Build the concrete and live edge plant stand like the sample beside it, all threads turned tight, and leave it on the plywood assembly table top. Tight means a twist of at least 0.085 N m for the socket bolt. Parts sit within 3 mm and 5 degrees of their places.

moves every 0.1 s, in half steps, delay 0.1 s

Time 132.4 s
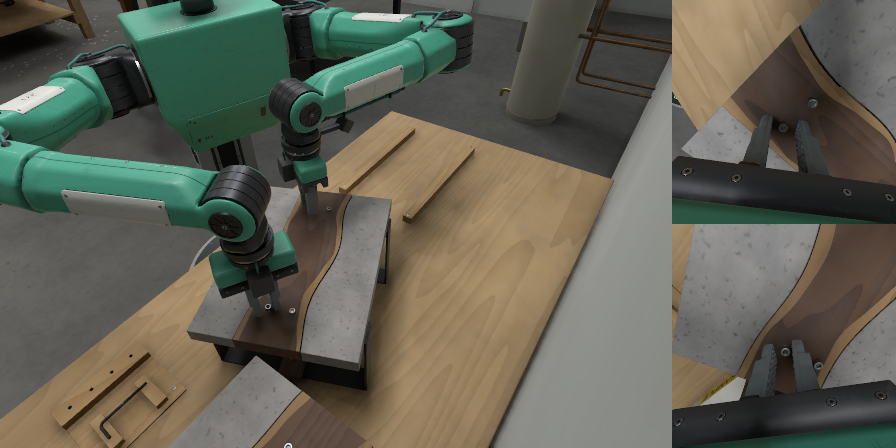C544 R468632346501600500588500547018e376570365 L481631404499600501539501408026e552577463

R500498504500398502500e510510498
R500498504500434500500
R500498502500474500500
R500498502500496500500
R500498502500500500482 L500498502500500500474
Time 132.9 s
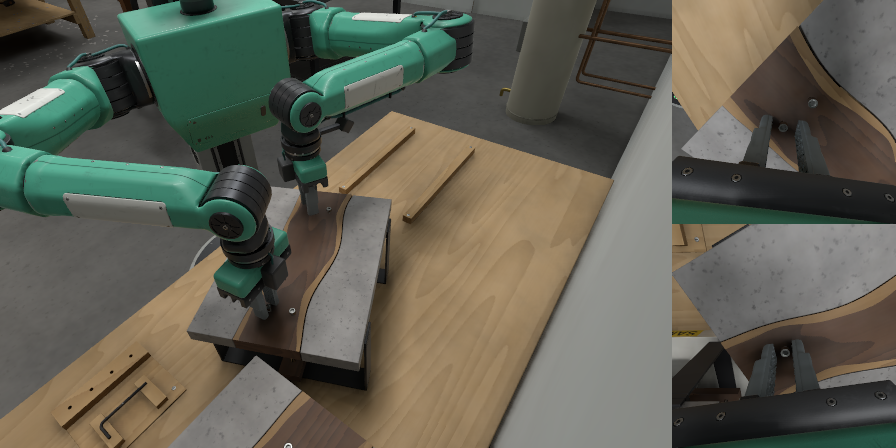C544 R468632346500600500547500588018e376572365 L481631404499600501539501408026e552577463

hold
hold
hold
R498498500500508500500 L500498502498506500500
R498498500500546500500 L500498502498546500500
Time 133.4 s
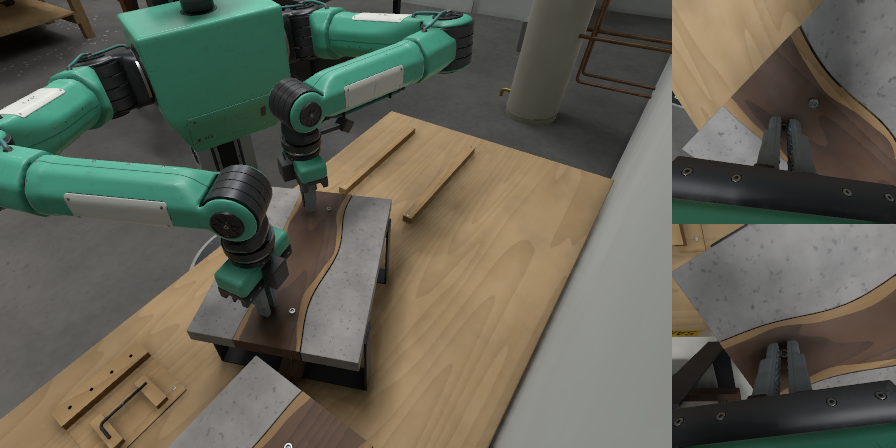C544 R468632346500600500548500588009e376572365 L481631404499600501539501408008e552577463

R498498500500588500500e506490502 L500498502500588500500
R498498500498612500500 L500498502500610500500
R498498500498616500500 L500498502500614500500
R498498500498616500500 L500498502500616500500e500510498
R498498500498616500500 L500498502498616500500
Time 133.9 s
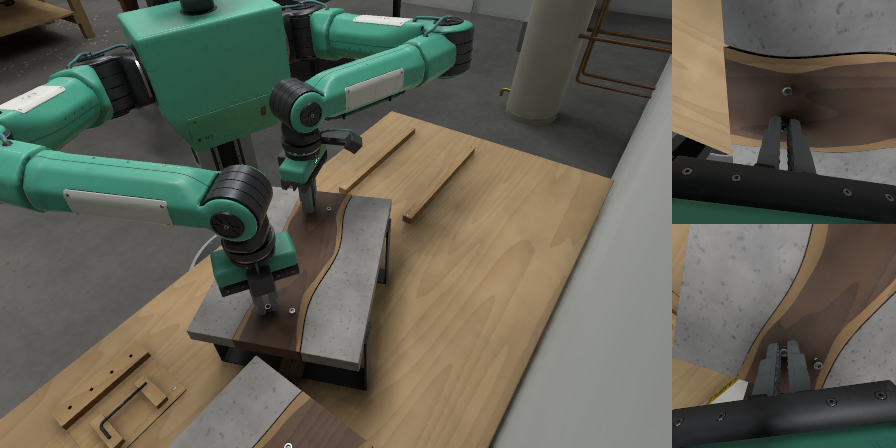C544 R468632346500600500597500524009e376570365 L481631404499600501458500409008e553579463

R498498500498616500500e506486504 L500498502498614500500
R496498500498618500500 L500498504500614500500
R496498500498618500500 L500498504500614500500
R496498500500618500500 L500498504500616500500
R496498500500616500500e508484504 L500498504498614498500
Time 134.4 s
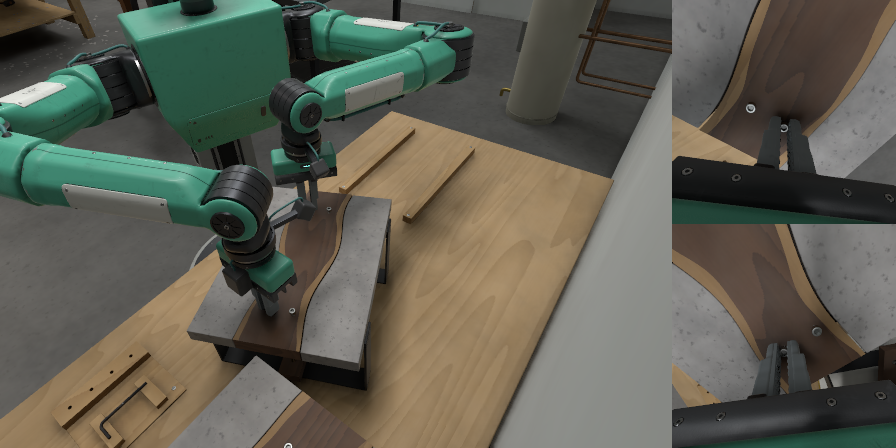C544 R468632346500600500570500428009e377567366 L481631404499600501400499491008e553582463

R496498500498616500500 L502498504498614500500
R496498500498616502500 L502498504500616500500
R496498500500616502500 L502498502500614498500e496504496
R496496502500618502500 L502498502500616498500
R496496502498616502500e510480506 L502498502500614500500
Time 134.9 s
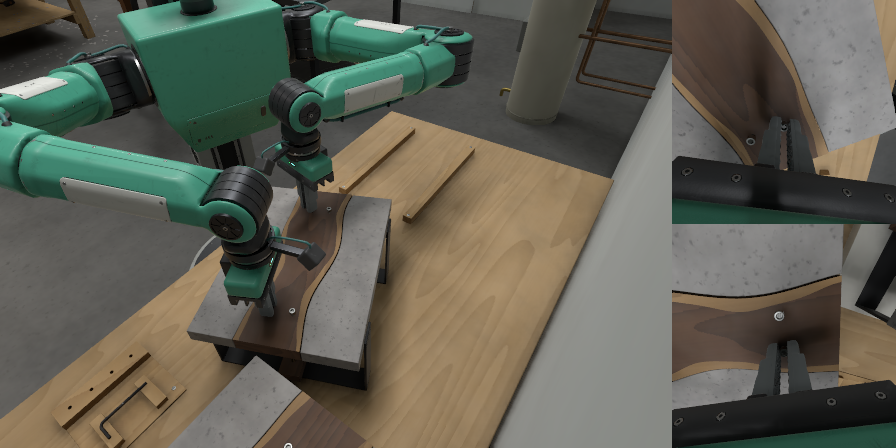C544 R468632346501600501473501404009e378563367 L481631404499600500442499581008e553584463

R496496502498616502500 L502498502500614500500
R496496502500616500500 L502498502498614500500
R496496502500618500500e512480508 L502498502498616498500
R496496504500616502500 L502498502498614498500
R496496504500616502500 L502498502500614500500
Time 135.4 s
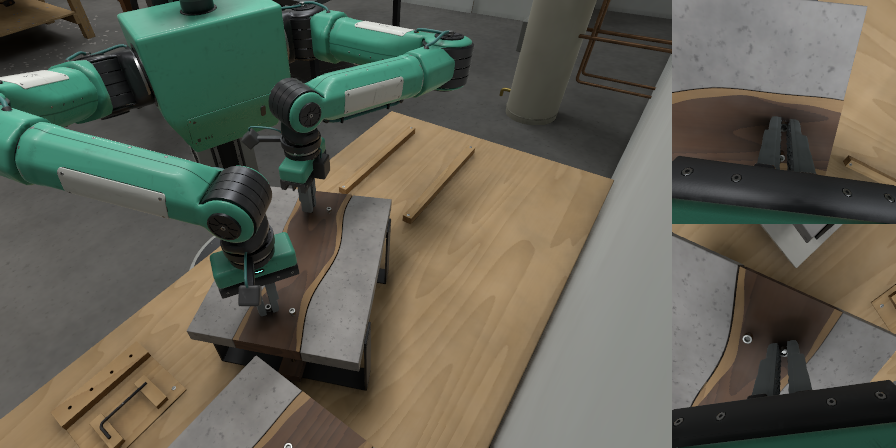C544 R468632346501600500403501475009e379558369 L481631404499600500542500591008e553586462

R498496504500616502500 L502498502500614500500
R498496504500616502500e518478510 L502498502498614498500
R498496504500616500500 L502498502498614498500
R498496504500616500500 L502498500500616500500
R498496504500616500500 L500498500500616500500
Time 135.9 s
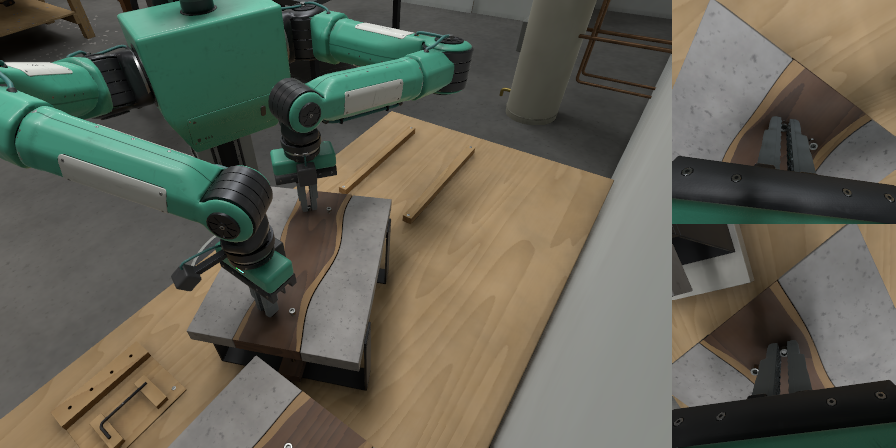C544 R468632346501600500423501563009e381552371 L481631404499600500598501521008e553588462

R500496502500614500500e522474514 L500498502498614500500
R500496502500608500510 L500498502498606500511
R500496502500570500500 L500498502498568500500
L500498500500528500500
hold
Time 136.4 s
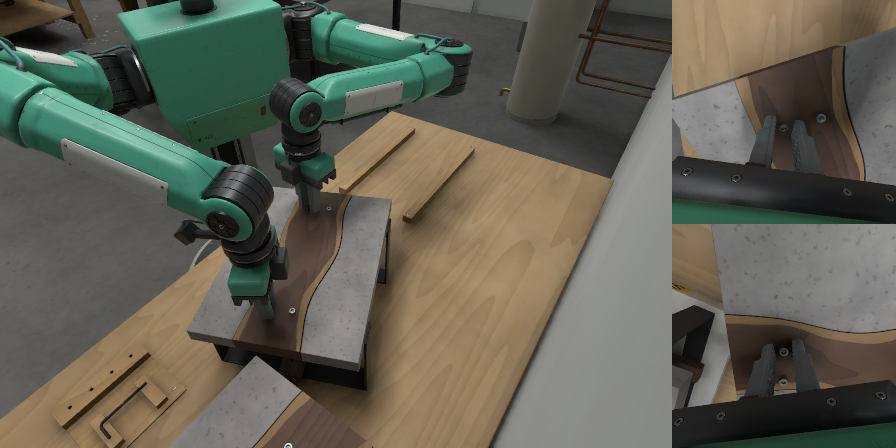C544 R468632346500600500505500600019e384545375 L482631404499600500575501434019e552589462

hold
hold
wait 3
L498498504
hold
hold
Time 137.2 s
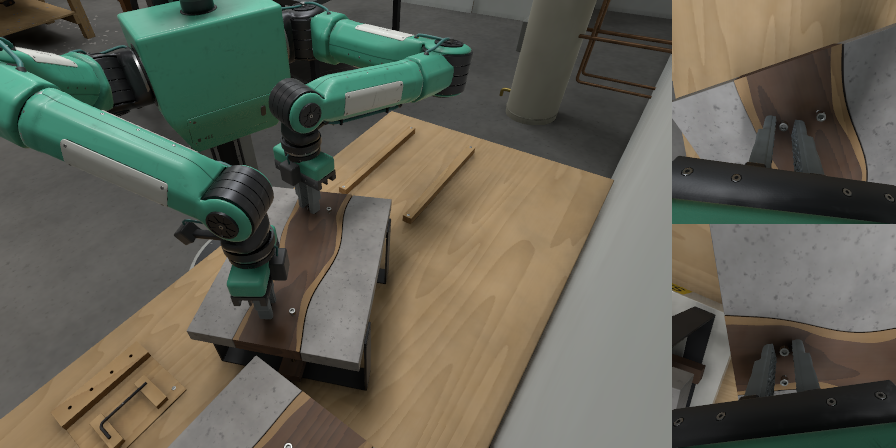C544 R468632346500600500505500600019e384545375 L481631404499600501575501434019e552589462

hold
R500498502500454500500 L500500502500454500500
R500498502500408500500e500516492 L500500502500408500500e500492502
R498498502500388500500e492530486 L500498502500386500500
R498498504500388500500 L500496502500386500500
R498500502500384500500 L500498502500384500500
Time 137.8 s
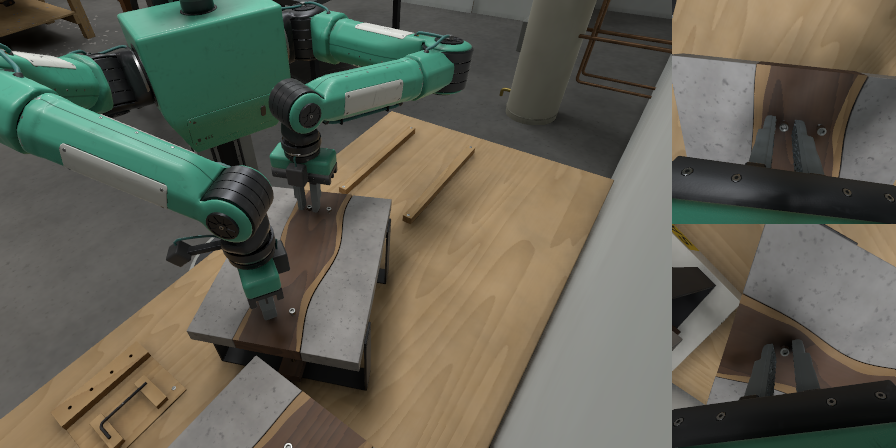C544 R468632346500600500455500589019e383548373 L481632404499600500598501480019e553588462

R500498500498386500500 L500498502500386500500
R500498502498386500500 L500498502500386500500
R500498504500386500500 L498498502500386500500
R498498502500384502500e500522492 L498500502500384500500
R500498502500386500500 L500500502500386500500
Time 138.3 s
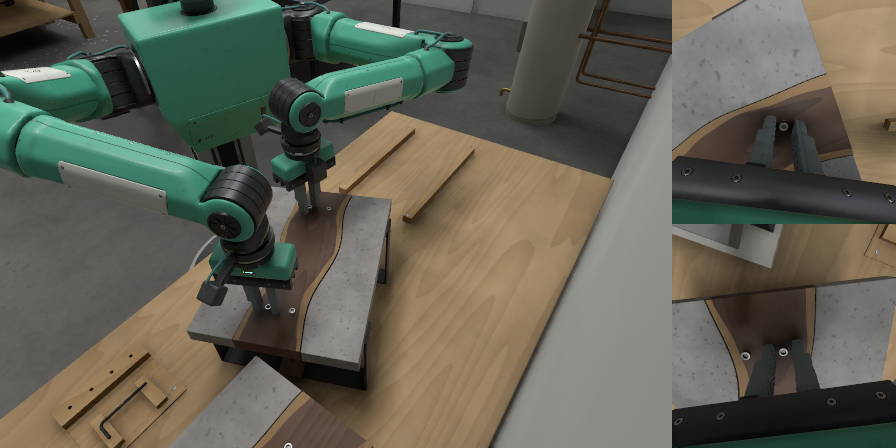C544 R468632346500600500400500505019e379556369 L481631404499600500566500575019e553587462

R500498502500386500500 L500498502500386500500
R500498502500386500500 L500498502500386500500e502492502
R500498502500386500500 L498498502500384502500
R500498502500386500500 L500498502500384500500
R498500504500384500500e502520494 L500498502500386500500
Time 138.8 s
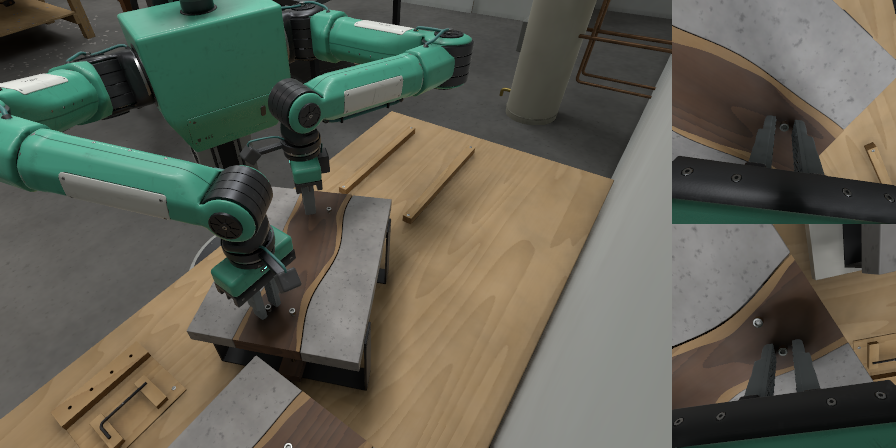C544 R468632346500600500445500417019e378561368 L481632404499600500469499595019e553585462

R498498502500386500500 L500498502500386500500
R500498502500384500500 L500498504500384500500
R500498502500386500500 L500498502500386500500e498486500
R500498502500384500500e504516496 L500498502500384500500
R500498502500386500500 L500498502500386500500
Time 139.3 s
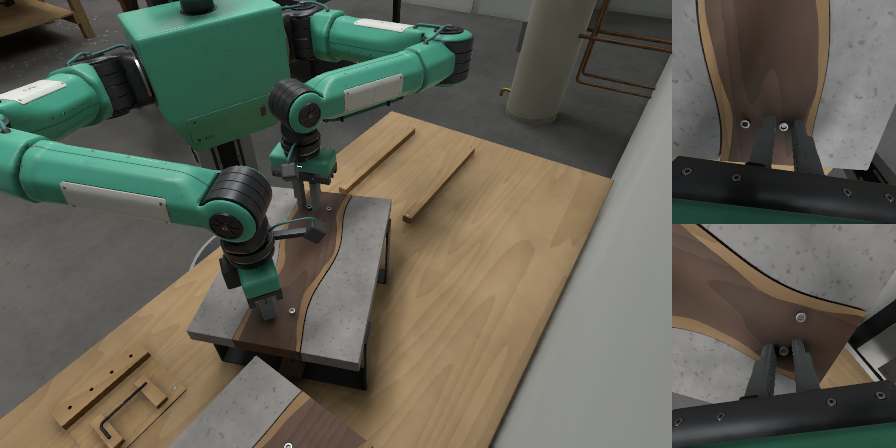C544 R468632346500600500544500410019e377566366 L481632404499600500402499521019e553583463

R500498502500386500500 L500498502500386500500
R498500502500386502500e504512498 L500498502500386500500
R500498502500386502500 L500498502500386500500
R500496504500386500500 L500498502500386500500
R500498504500384500500 L500500502500384500500
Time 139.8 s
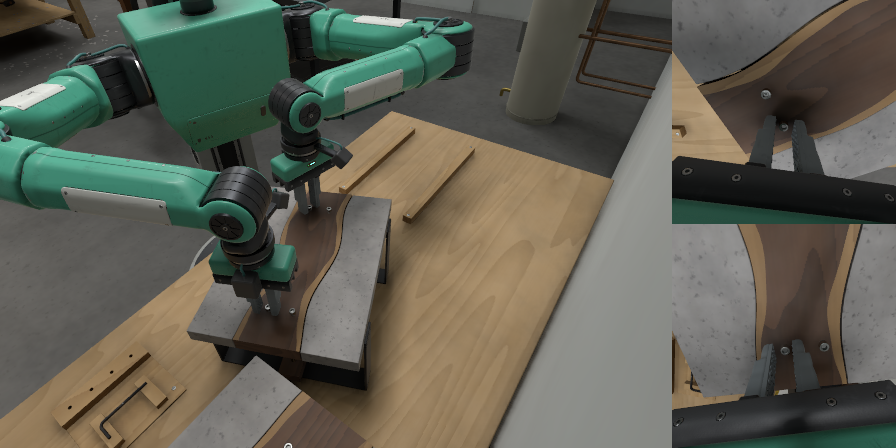C544 R468632346500600500600500492019e377569365 L481631404499600500432500427019e553580463

R498498502500386500500 L498498502500386500500
R500498502500388500500e506510498 L498498502500386500500
R500498502500394500500 L500498502500394500500
R500498502500430502500 L500498502500432500500
L500498502500474500500
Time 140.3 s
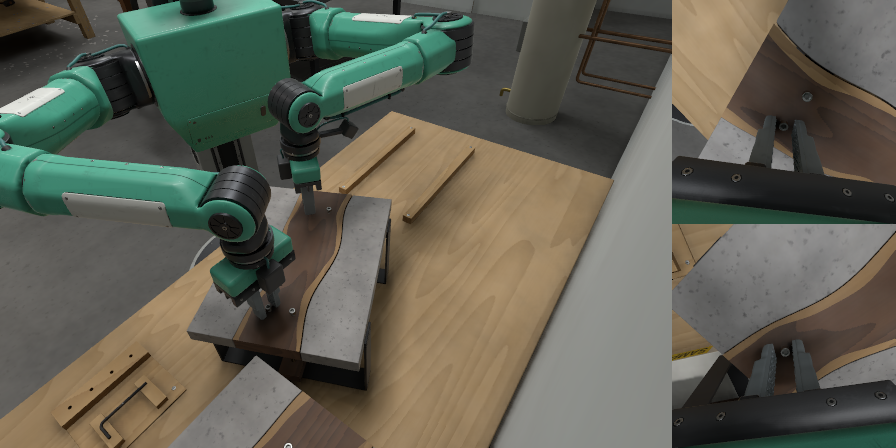C544 R468632346501600500558500581019e376572365 L481632404500600500527500404019e552577463

R500498504500496500500
R500498504500500500481 L500500504500500500481
hold
hold
L500498502
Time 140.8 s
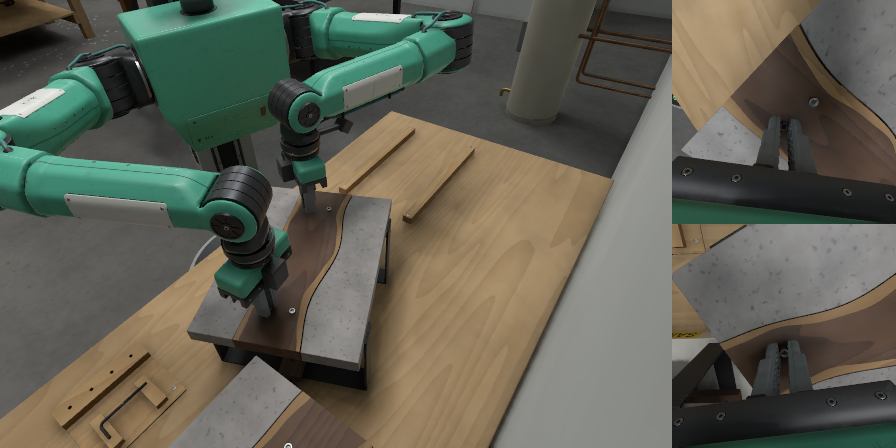C544 R468632346500600500548500588009e376572365 L481632404500600500538500408009e552577463

R500498500500508500500 L500498502500508500500
R500498500498546500500 L500498502500546500500
R500498500498588500500 L500498502500588500500
R500498500498610498500e504488502 L500498502500610500500
R498498500498616498500 L500498502500614500500
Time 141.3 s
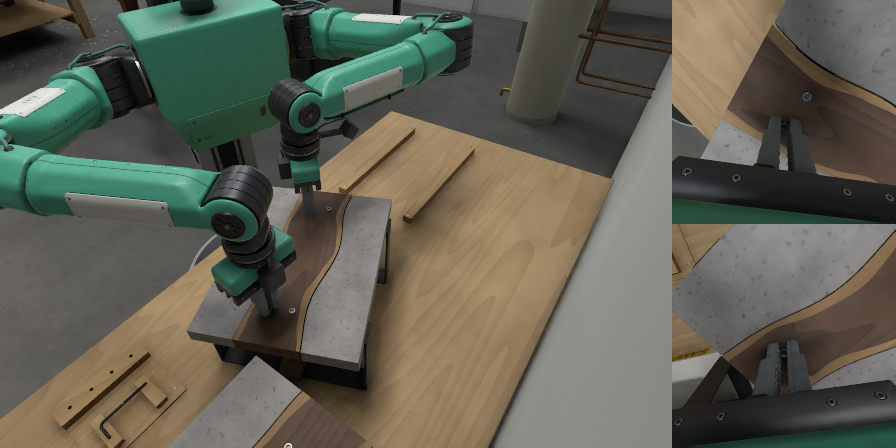C544 R468632346500600500573500568008e377572365 L481632404499600500507500400009e552578463

R498498500498618500500 L500498502500616500500
R498498500500618500500 L500498502500616500500
R498498500498616500500e506486504 L500498502498614500500
R498498500498616500500 L500500502498614500500
R498498500498616500500 L500500502498614500500
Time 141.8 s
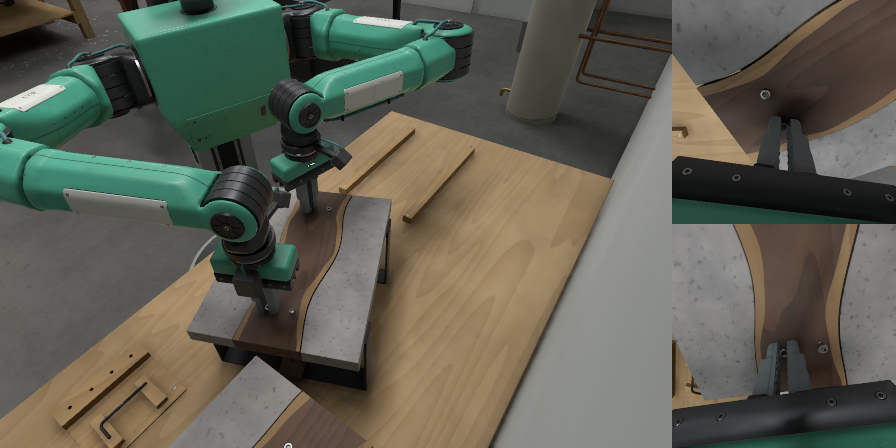C544 R468632346500600500596500471008e377569365 L481632404499600501417500444009e553581463

R496498500500616500500 L500500502500614500500e498502498
R496498500500616500500e506484504 L500500502500616500500
R496498500498616500500 L500500502500614500500
R496498500498616502500 L500500502498614500500
R496498502500616502500 L500500502500614500500
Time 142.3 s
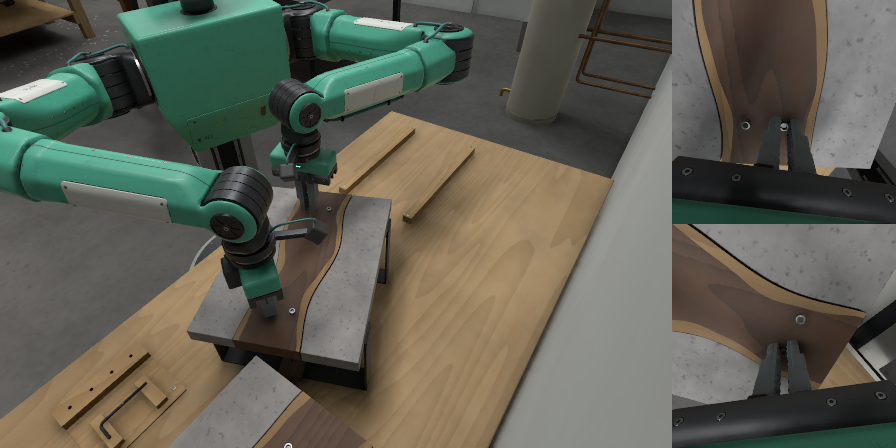C544 R468632346501600500523500403008e377565366 L481632404499600501410499543009e553583463

R496498502500616500500e508482506 L500500502500614500500
R496498502498618500500 L498500502500616500500
R496498502498618502500 L498500502498616500500
R496498504500614502500 L498500502500614500500
R496496504500616500500e512482506 L498500502500614500500
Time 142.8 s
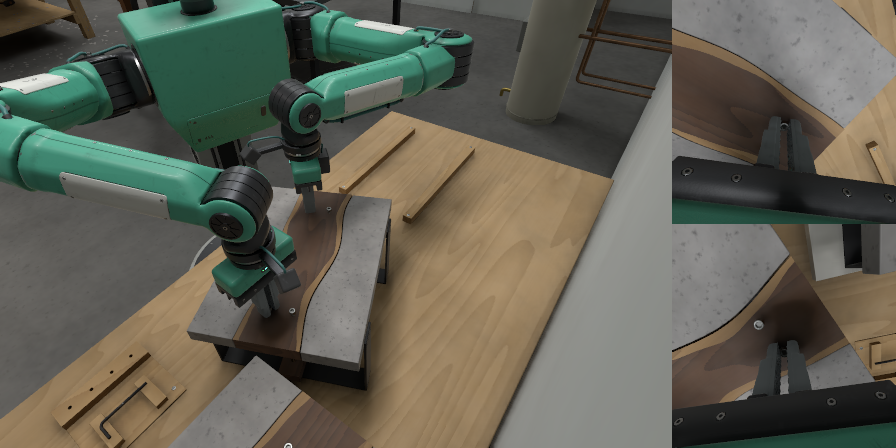C544 R468632346501600500428500431008e378560368 L481632404499600500492500600009e553585462

R496496504500616500500 L498500502500614500500
R498496504500616500500 L498500502498616500500
R498496504500618500500e516478510 L498500502500616500500
R498496504500618500500 L498500502500616500500
R498496504500614500500 L498500504500614500500
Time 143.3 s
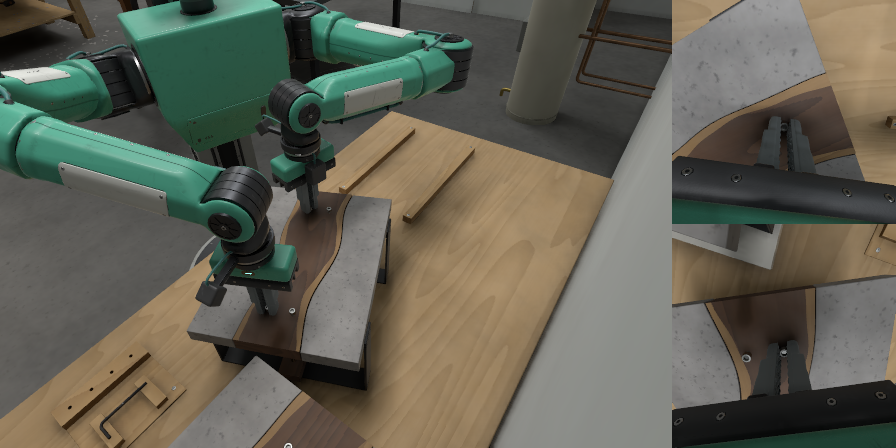C544 R468632345501600499404501529008e380554370 L481632404500600500582500557009e552587462

R500496504500612500500 L498500504500614500500
R500496504500614500500e520476512 L500500504500614500500
R500496504500616500500 L500500504500616500500
R500496504500608498510 L500500504500608500510
R500496502500568500500 L500500504500570500500
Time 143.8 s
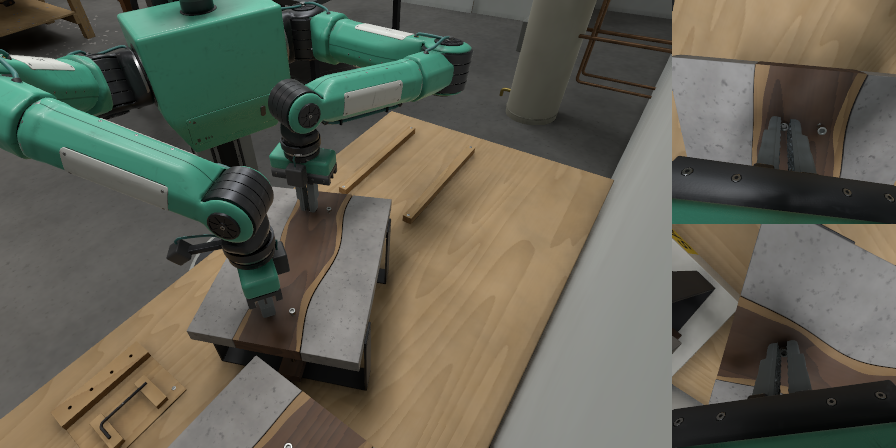C544 R468633346500600500466500594008e383548373 L481632404500600500595500468009e552589462

R500496502500526500500
hold
hold
L498498502500500500500
hold
hold
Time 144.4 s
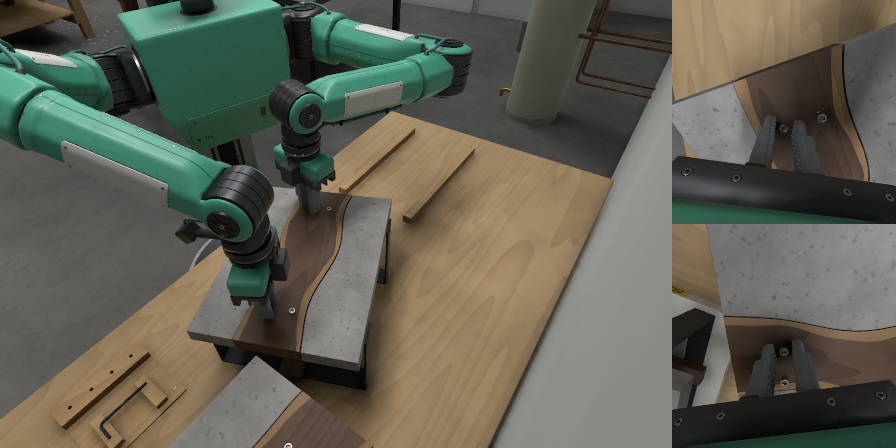C544 R468632346500600500507500600018e384546374 L481632404499600500574501433019e552589462

R500500502500456500500 L500498500500454500500
R498500502500414500500e500516492 L500498500500406500500e500492500
R498500502500396500500e494526488 L498498502500386500500
R500498504500394500500 L500498504500386500500
R498498502500392502500 L500498502500386500500
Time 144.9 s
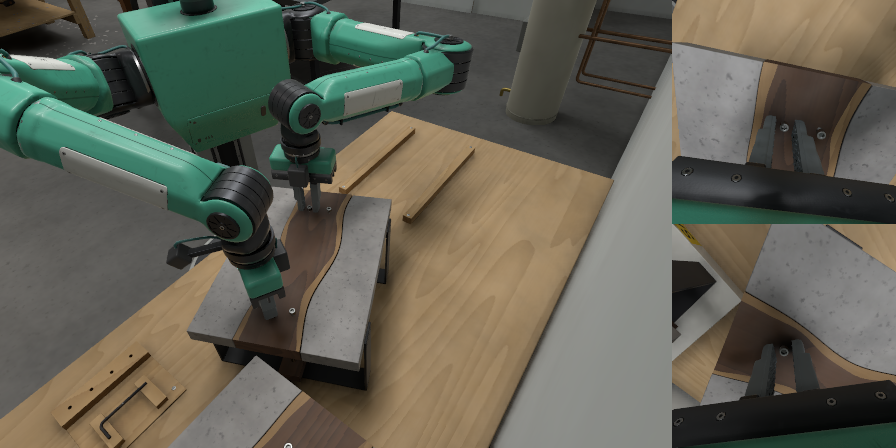C544 R468632346500600500450500587018e382548373 L481632404499600500599501490019e552588462

R498498500500392500500 L500498500500386500500
R500498502500392500500 L500498502500384500500
R500498502500392500500 L500498502500384500500
R500498502498394500500 L500498502500386500500
R500498502500392500500e498518494 L500498502500384500500
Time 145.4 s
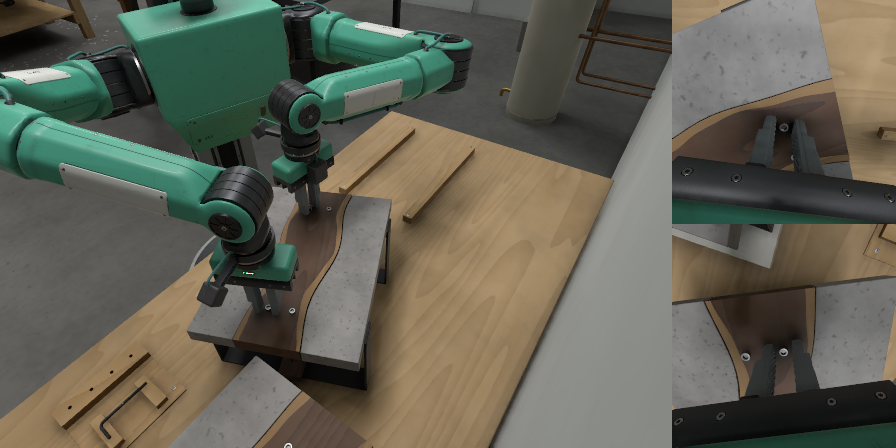C544 R468632346500600500400500507018e380556370 L481632404500600500559500581019e552587462

R498498504500392500500 L498498502500384500500
R500498502500392500500 L498498502500386502500e504490504
R500500502500392500500 L500498502500386502500
R500498502500394500500 L500498502500386500500
R498498504500394500500 L500500502500384500500
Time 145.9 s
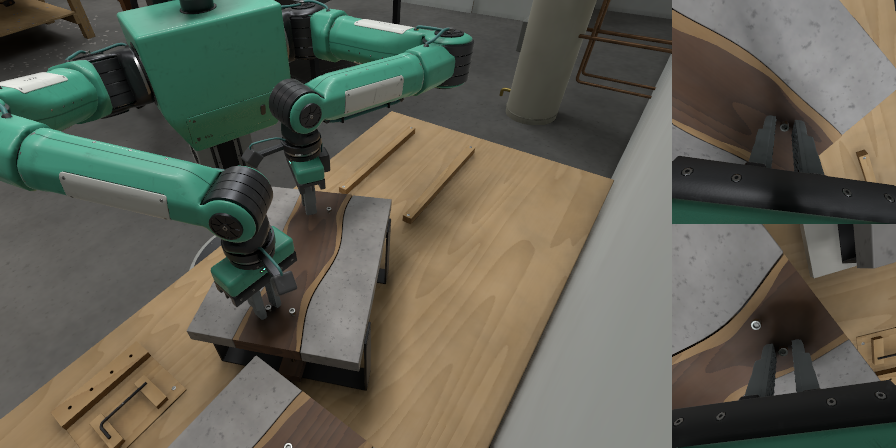C544 R468632346500600500439500421018e378560368 L481632404499600501460499592019e553585463

R498498502500394500500 L500498502500384500500
R500498502500394500500 L500498502500386500500
R500500502500394500500e506514498 L500498502500386500500
R500498502500392500500 L500498502500384500500e498488500
R500496502500392500500 L500498502500384500500
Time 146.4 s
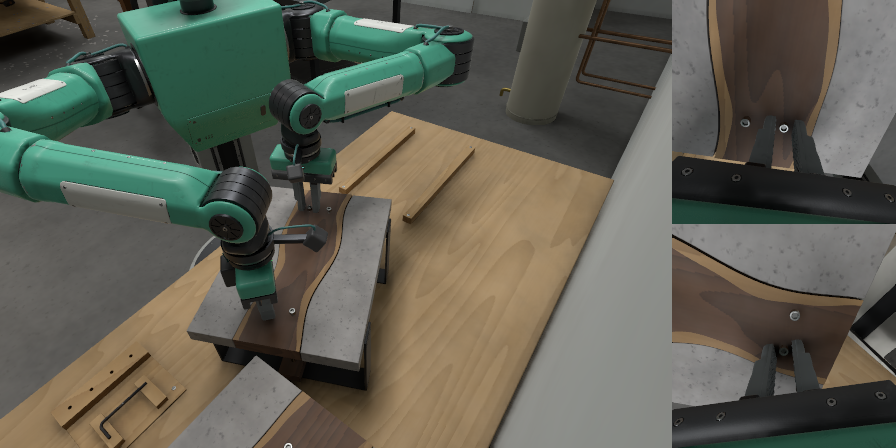C544 R468633346500600500530500405018e377565366 L481632404499600500401499511019e553584463

R500496502500392500500 L500496502500386500500
R498500502500394502500 L500498502502386500500
R500500502500394500500 L500498502502386500500
R500498502500392500500e502510498 L500500502500386500500
R498498502500394500500 L498498504500386500500
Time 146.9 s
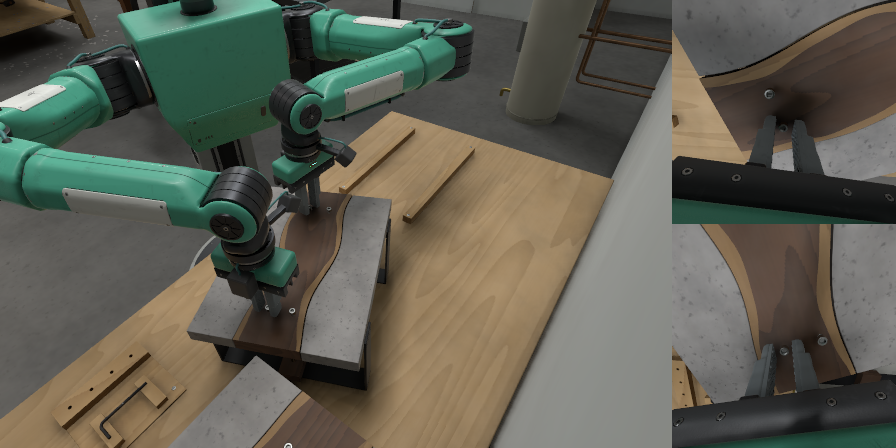C544 R468632346500600500596500472018e377569365 L481632404499600501440500420019e553581463

R500498504500392500500 L500498504500384500500
R500500504500394502500 L500498502500386500500
R500498502500394502500 L500498500500394500500
R500498502500392500500e506510498 L500498502500432500500
R500498502500400500500 L500498502500474500500
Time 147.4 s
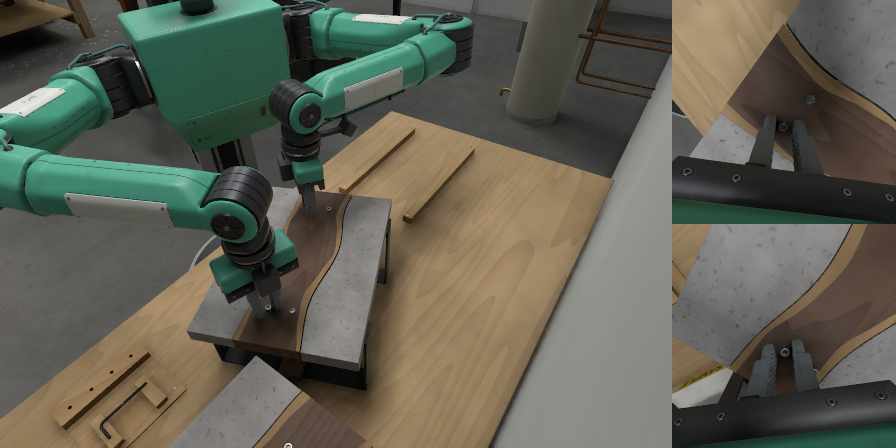C544 R468632346500600500577500564018e376572365 L481632404499600500534500406019e553578463

R500498502500436500500
hold
hold
R498496502500500500482 L498498502500500500481
hold
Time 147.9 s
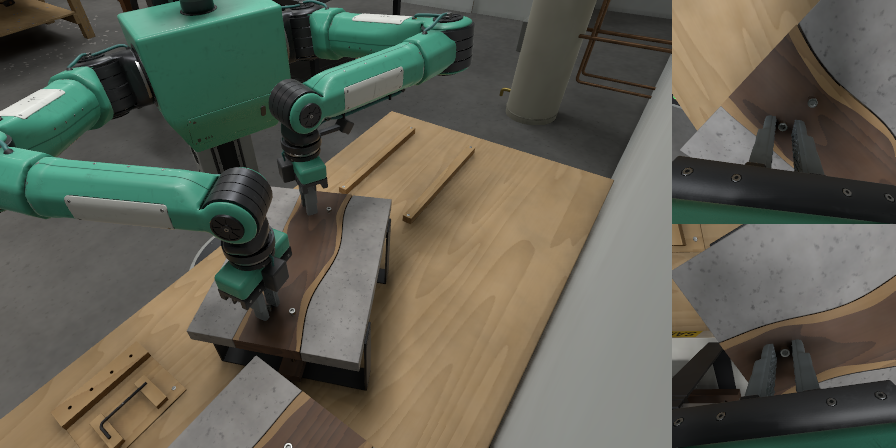C544 R468633346500600500548500588018e376573365 L481632404499600500538500408018e553578463

R498498502 L500498502
hold
R498498502500508500500 L500498502500508500500
R498498502500546500500 L500498502500546500500
R498498500498590500500 L500500502500588500500
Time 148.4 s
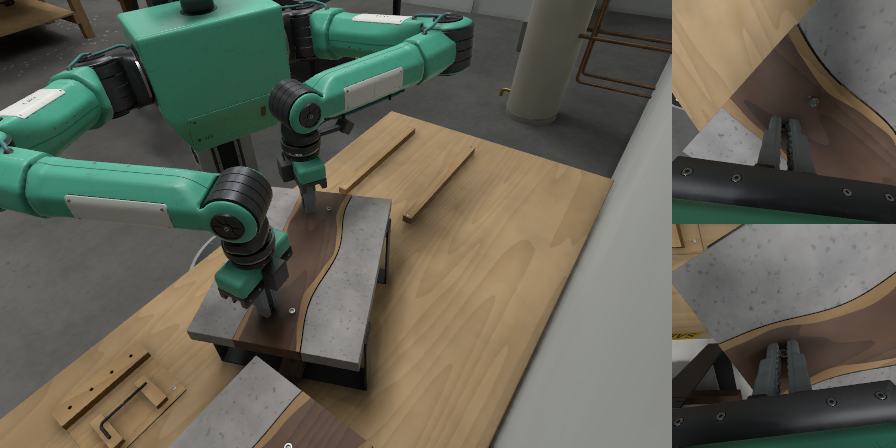C544 R468633346500600500552500585008e376573365 L481632404499600501533501406008e552578463

R498498500498612500500e506488502 L500500502498610500500e500508500
R498498500500618500500 L500500500498616500500
R498498500500616500500 L500500500498614500500
R498498500498616500500 L500500500498614500500
R498498500498616500500e506484504 L500500500498614500500
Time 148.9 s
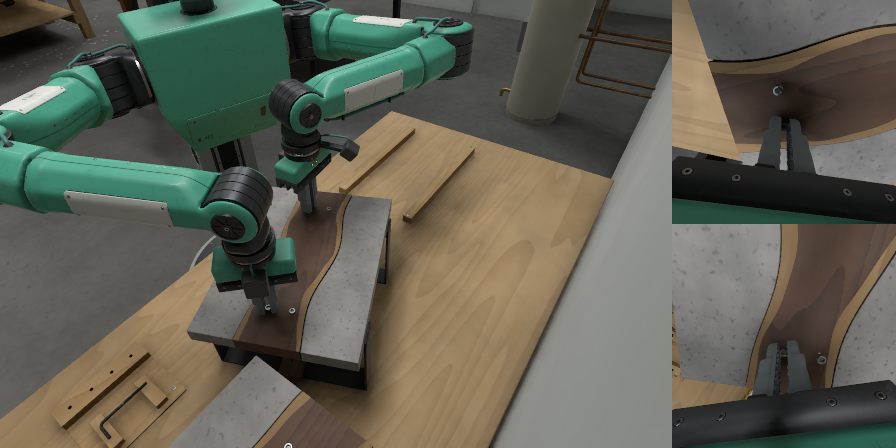C544 R468633346500600500600500503008e377571365 L481632404499600501439500421008e553580463

R498498500500616500500 L500500500498614500500
R496498500500618500500 L500500500498616500500
R496498500498616500500 L500500500498614500500
R496498500498618500500e506484504 L500500500498616500500
R496498500500618500500 L500500500498616500500
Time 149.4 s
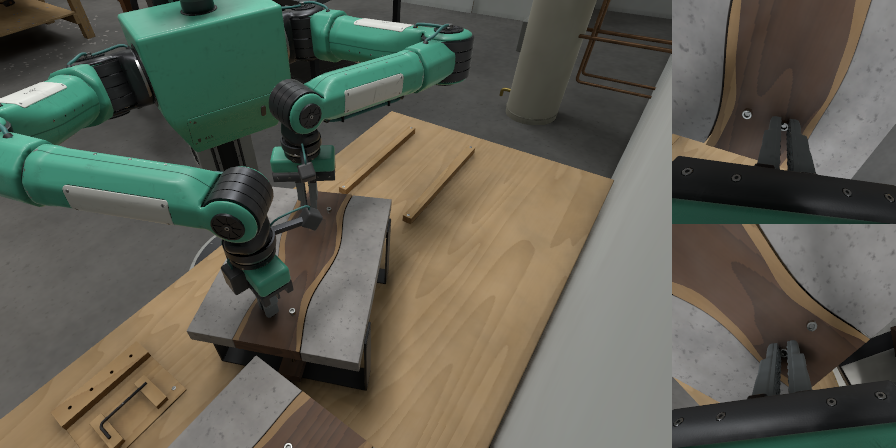C544 R468633346500600500553500415008e377567366 L481632404499600501401499513008e553583463

R496498502500616500500 L500500500498614500500
R496498502500616500500e508484504 L500500500498614500500
R496496502500616502500 L500500500498614500500
R496496502500618502500 L500500500498616500500
R496496502498616500500 L498500500498614500500
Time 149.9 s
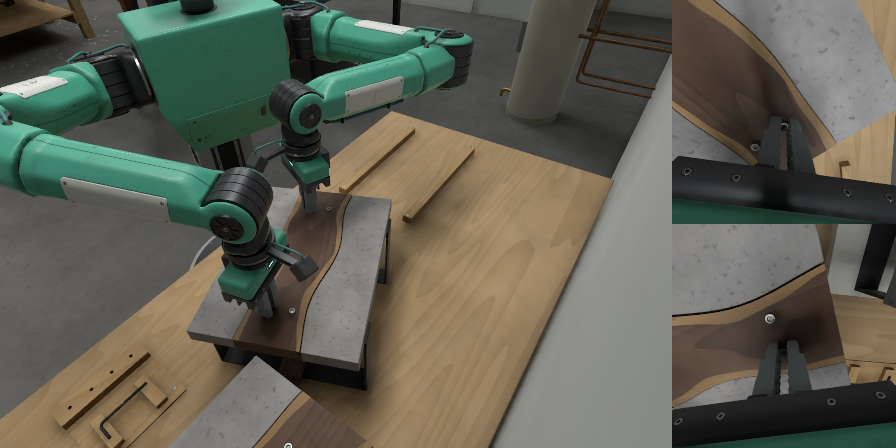C544 R468633346500600500454500411008e378563367 L481632404499600501461499592008e553585462

R496496502498618500500e512482506 L498500500498616500500
R496496502500616502500 L498500502498614500500
R498496502500618500500 L498500502500616500500
R498496504500616500500e514478508 L498500502500614500500
R498496504500616500500 L498500502500616500500
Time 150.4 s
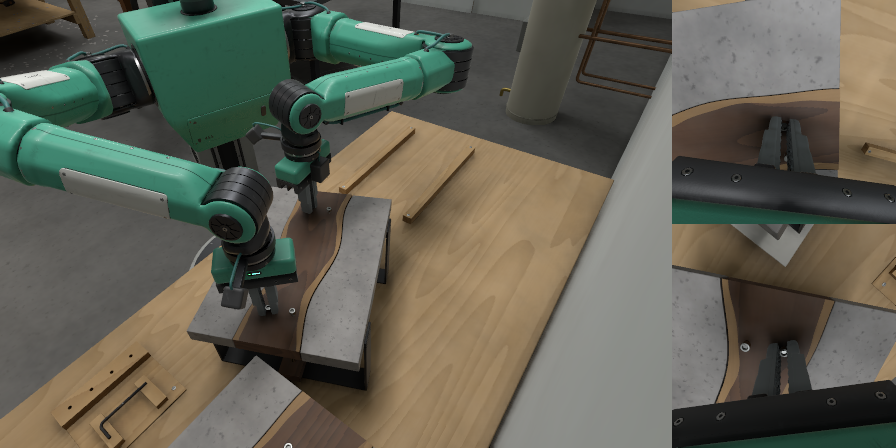C544 R468633346501600500400501496008e379558369 L481632404499600501560500580008e552587462

R498496504500616500500 L498500502498616500500
R498496504500614500500 L498500502498614500500
R498496504500616500500e518476512 L500500502500616500500
R500496502500614500500 L500500502500616500500e500500500
R500496502500614500500 L500502502500614500500
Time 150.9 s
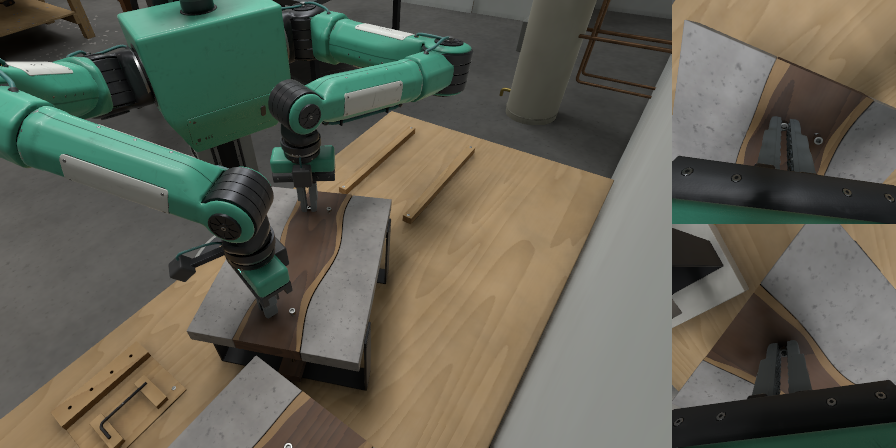C544 R468633346500600500447500585008e381551371 L481632404499600501599501488008e552588462

R500496502500606500510 L500502502500606500511
R500496502500568500500 L500502502500568500500
hold
hold
hold
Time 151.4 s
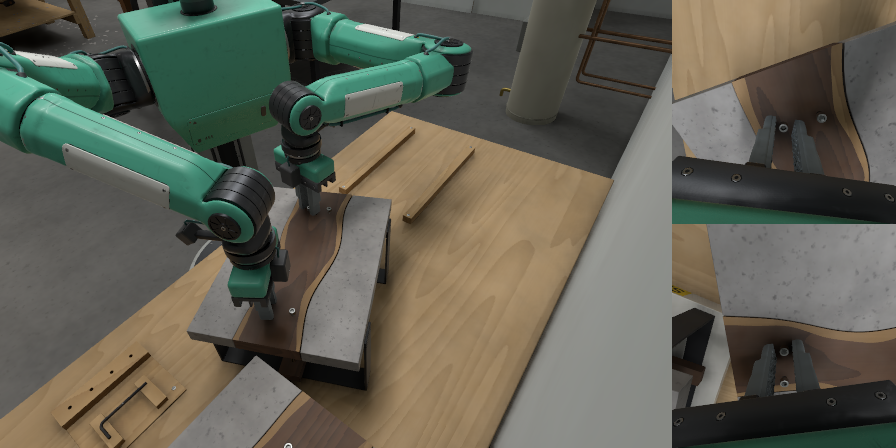C544 R468633346500600500506500600018e384547374 L481632404499600501574501433019e552589462

hold
R498498502500456500500 L500496502500458500500
R500498502500414500500 L500496502500414500500
R498500502500394500500 L498498502500392500500
R498498502500394500500 L498500502500394500500
R498498502500392500500e496522490 L500498502500392500500
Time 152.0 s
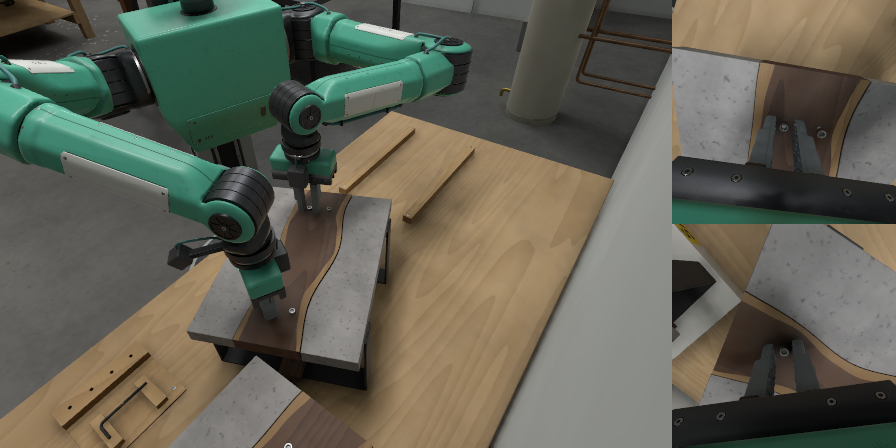C544 R468633346500600500449500586018e382550372 L481632404499600501599501486019e552588462

R500498502500394500500 L500498502500394500500
R500498504500394500500 L500498502500394500500
R500500502500394500500 L500498502500392500500
R500498502500392500500 L500498502500392500500
R500498502500394500500 L500498502500394500500e502490502
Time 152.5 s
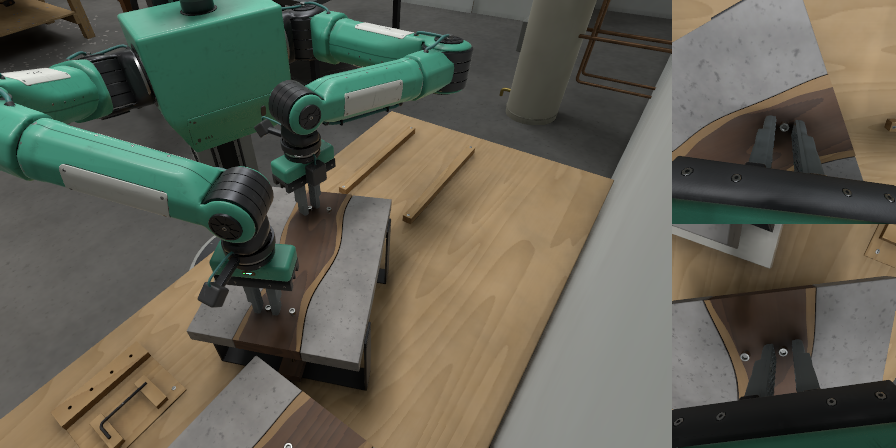C544 R468633346500600500400500507018e380556369 L481632404499600500568500574019e552588462

R498498502500392500500 L500498502500392500500
R498498502500392500500 L498496502500392500500
R498500502500392500500 L498500504500392500500
R500498502500392500500e500516498 L500498502500392500500
R500498502500392500500 L500498502500392500500
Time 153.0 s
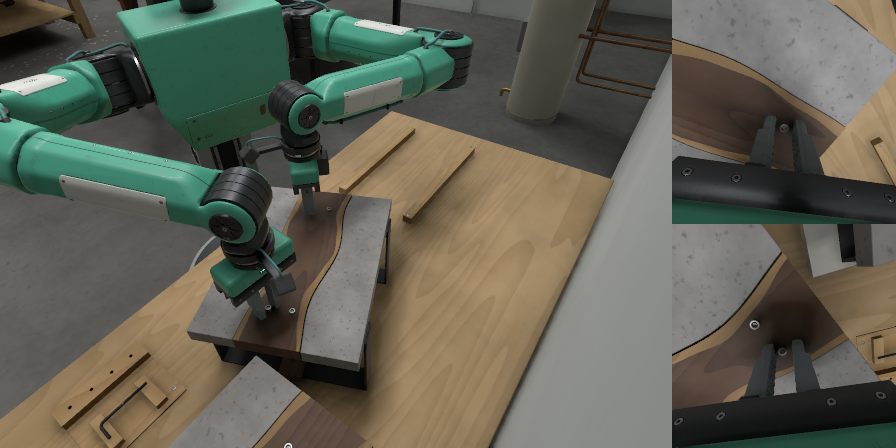C544 R468633346500600500439500421018e378561367 L481632404499600501477499597019e552585462

R502496504500394500500 L500498502500394500500e502494502
R500498502500392500500 L500498504500392500500
R498498502500394500500 L500498502500394500500
R498500502500392500500 L500498502500392500500
R500498502500394500500 L500496502500394500500
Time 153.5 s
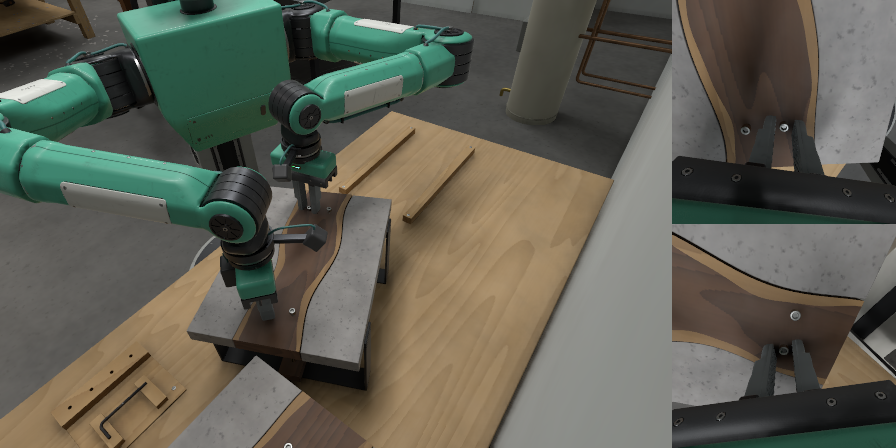C544 R468633346500600500531500405018e377565366 L481632404499600501406499535019e553584462

R500498502500394500500e506514498 L500498502500394500500e500488500
R500496502500394500500 L500498502500392500500
R500496502500394500500 L500498502500394500500
R500498502500392502500 L498496502500392500500
R498500502500394502500e506510498 L498498502500394500500
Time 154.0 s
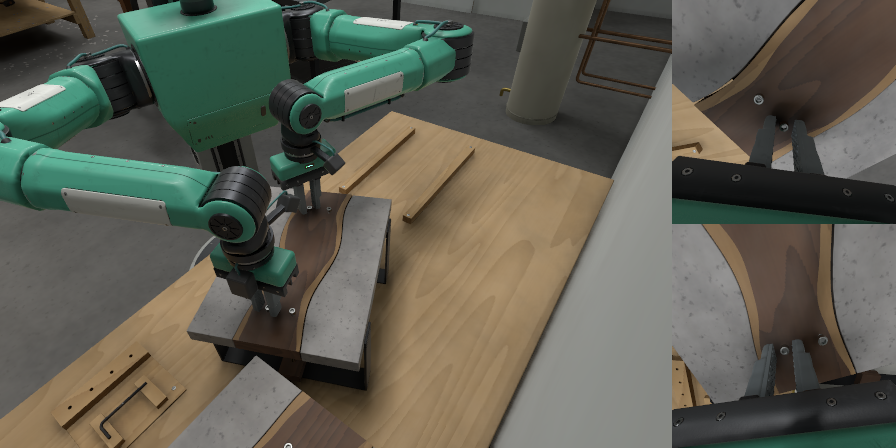C544 R468632346501600500596499472018e376569365 L481632404499600500418500443019e553581463

R500500504500392500500 L500498502500392500500
R500498504500392500500 L500498504500394500500
R500498504500392500500 L500498504500392500500
R500498502500392500500 L500500502500392500500
R498498502500400500500e506508498 L500498500500400500500
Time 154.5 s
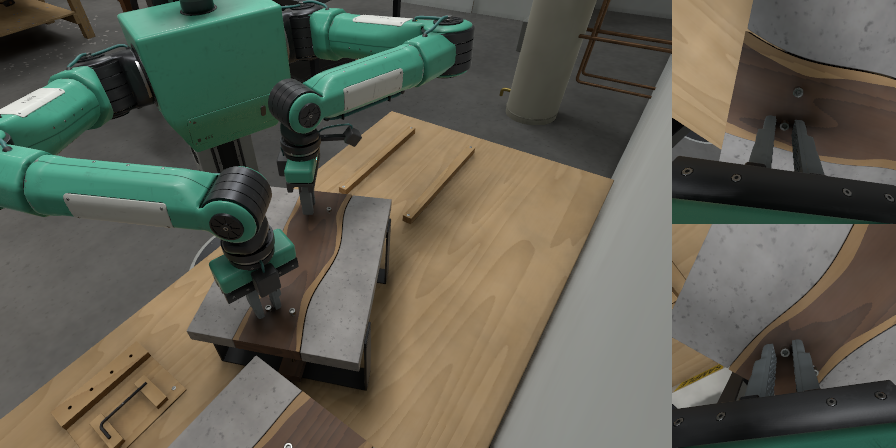C544 R468633346500600500577500564018e376572365 L481632404499600500501500400019e553579463

R500498502500436500500 L500498502500436500500
R500496502 L500498502500476500500
hold
R500498502500500500481 L500498502500500500481
hold
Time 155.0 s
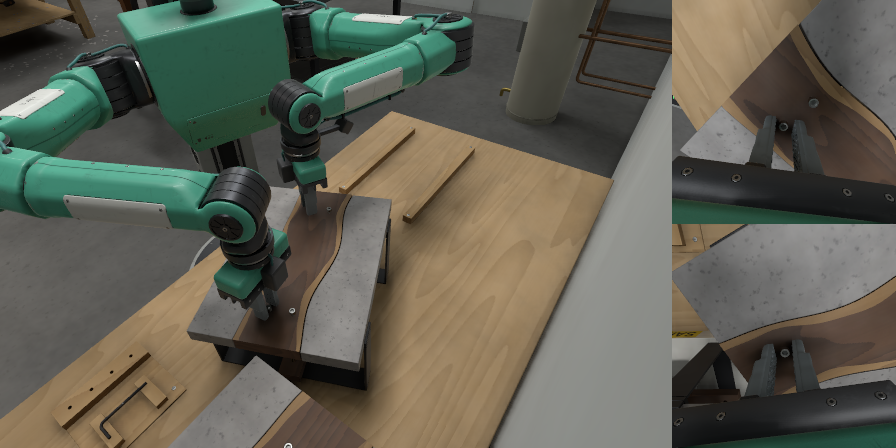C544 R468633346501600500548500588018e376573365 L481632404500600500539500408017e552578463

hold
hold
R498498500498508500500 L500498502500508500500
R498498500498546500500 L500498502500546500500
R498498500500588500500 L500498502500588500500
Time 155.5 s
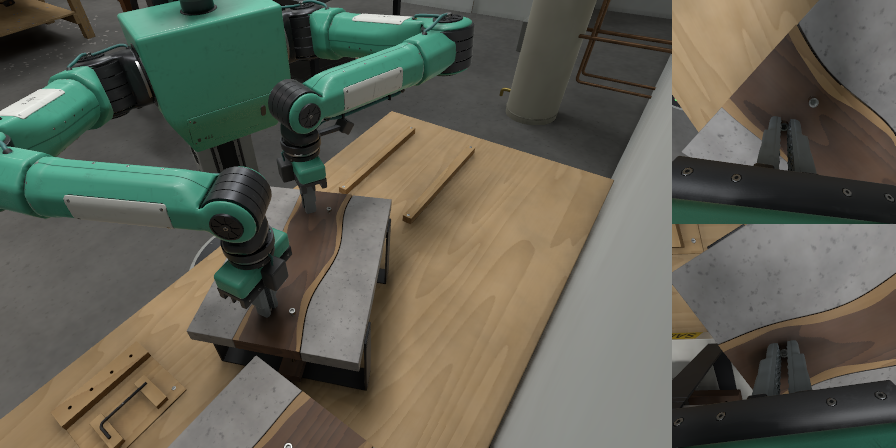C544 R468633346501600500552500585009e376573365 L481632404499600500533500406008e552578463

R498498500500610500500 L500498502500610500500
R498498500498618502500e508484504 L500498502500616500500
R498498500498616502500 L500498502500614500500e498504498
R498498500500618500500 L500498502498616500500
R496498500500616500500 L500498502498614500500
